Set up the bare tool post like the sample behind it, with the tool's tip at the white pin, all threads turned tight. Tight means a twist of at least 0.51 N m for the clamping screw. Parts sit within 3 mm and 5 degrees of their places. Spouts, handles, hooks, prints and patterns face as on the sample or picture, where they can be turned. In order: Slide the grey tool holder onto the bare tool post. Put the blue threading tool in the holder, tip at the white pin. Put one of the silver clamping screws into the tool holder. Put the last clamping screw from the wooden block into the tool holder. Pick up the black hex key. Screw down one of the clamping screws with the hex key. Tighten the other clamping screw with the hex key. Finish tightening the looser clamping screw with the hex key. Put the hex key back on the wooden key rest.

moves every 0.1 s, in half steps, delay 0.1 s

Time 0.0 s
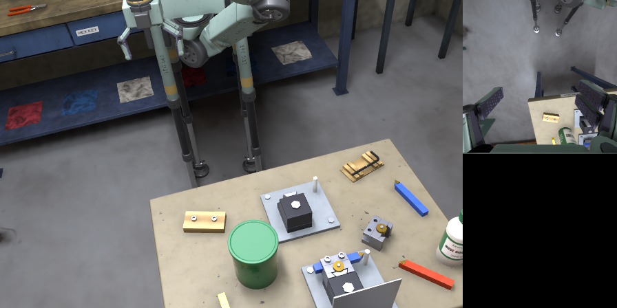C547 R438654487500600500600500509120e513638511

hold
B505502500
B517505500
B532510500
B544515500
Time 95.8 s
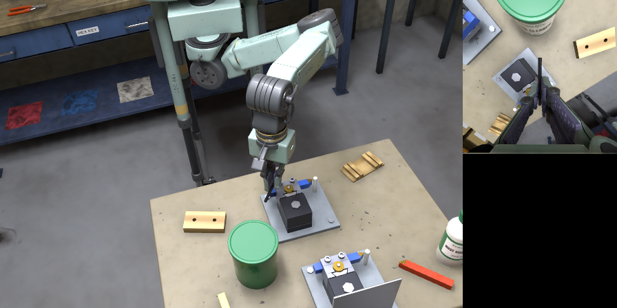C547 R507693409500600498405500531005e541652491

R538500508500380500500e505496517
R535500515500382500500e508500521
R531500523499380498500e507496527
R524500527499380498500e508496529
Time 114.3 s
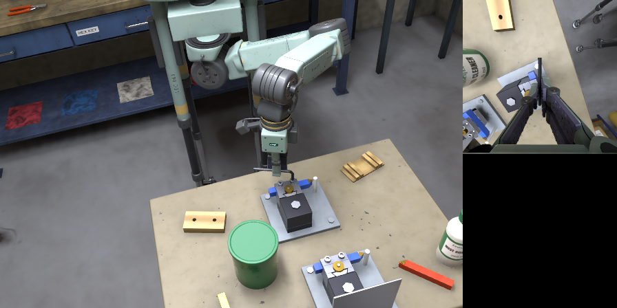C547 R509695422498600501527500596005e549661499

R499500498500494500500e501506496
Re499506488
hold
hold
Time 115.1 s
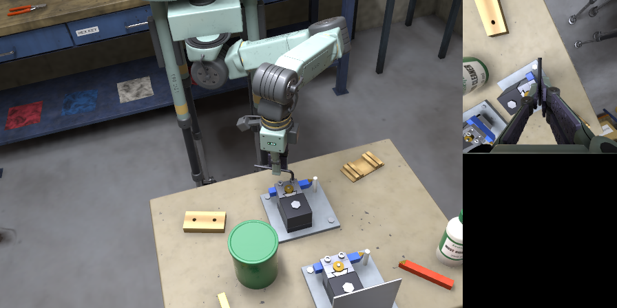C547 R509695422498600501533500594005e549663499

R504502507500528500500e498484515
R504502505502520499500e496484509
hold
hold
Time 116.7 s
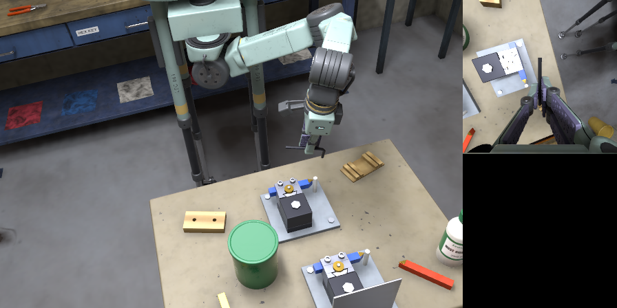C547 R534689431485597519499481598005e549657506

R597552537529458500500e490478503
R597556535531458500500e487480489
R590556533531460498500e486484473
R583558529530464496500e485494463
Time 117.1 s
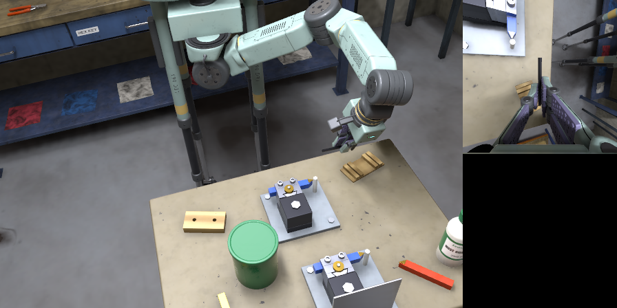C547 R552698438477592532473462589005e547654505

R553550519519476495500e494504471
R527540509511488495500
R509522504505496496500
hold
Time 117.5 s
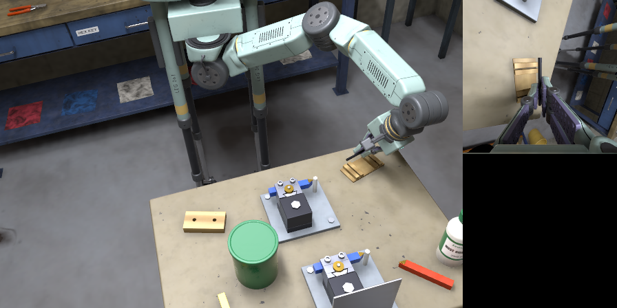C547 R565709442472587541456450574005e546655500

hold
hold
hold
R499506496
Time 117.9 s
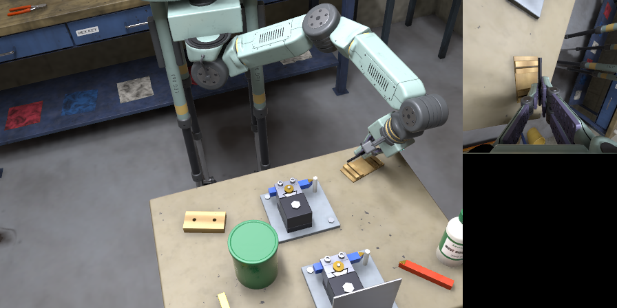C547 R565709442472587542455450574005e546655499

R499514496498502501500
R502516493
R504514493
R506512490500500500500
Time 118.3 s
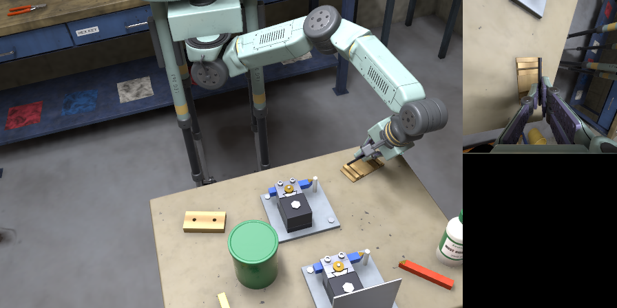C547 R565712441472586542456450574005e546656498

R506516490
R508520490
R508524490
R506524492
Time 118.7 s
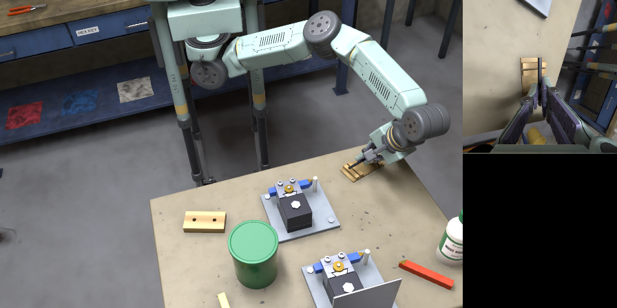C547 R566714439472586543456449574005e546659495

R505524495
R505520496
R504516499
hold
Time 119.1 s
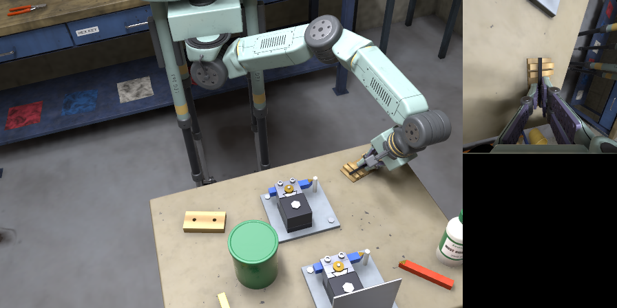C547 R567717438472586542456450574005e547661495

hold
hold
R500502500500500500510
R500502500500500500507
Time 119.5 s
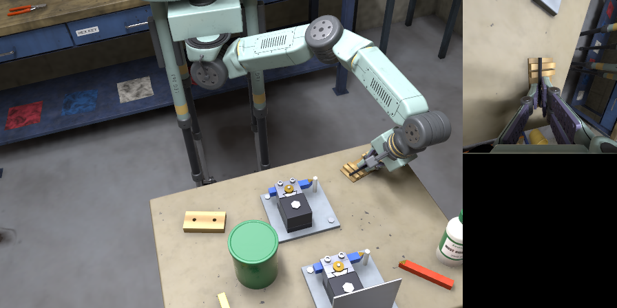C547 R567718438472587542456450575006e547661495

hold
hold
R503490497499500498511
R508476492501502496500
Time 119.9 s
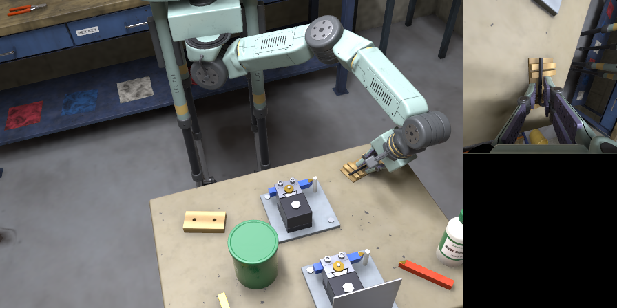C547 R567718438472587542456450575013e547661495

R511450487498502494500e483476482
R508420485492502492500e472450489
R509408487487500491500e470442496
R506426490490500492500e474454497
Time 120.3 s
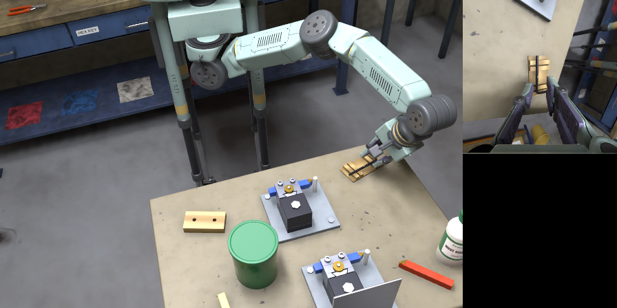C547 R569702435478590537454457577024e542652493

R502454493e481472497
R501480498498500499500
hold
hold
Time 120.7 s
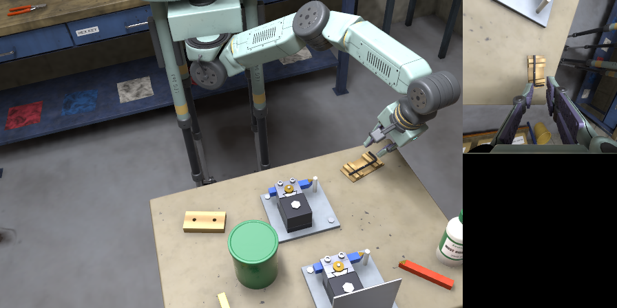C547 R570696434479591535453460579024e539648492

hold
hold
hold
hold
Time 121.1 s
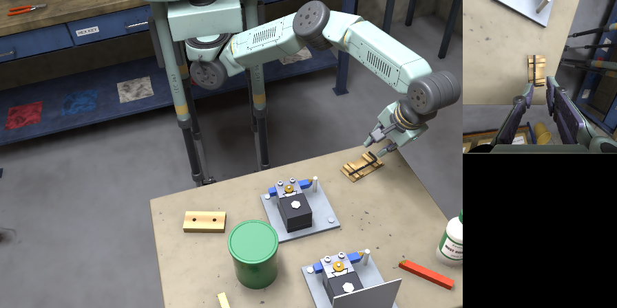C547 R570697434479591535453460579024e540648492

hold
hold
hold
hold
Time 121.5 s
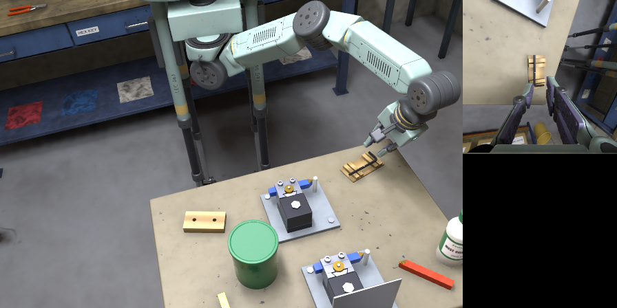C547 R570697434479591535453460579024e540648492

done
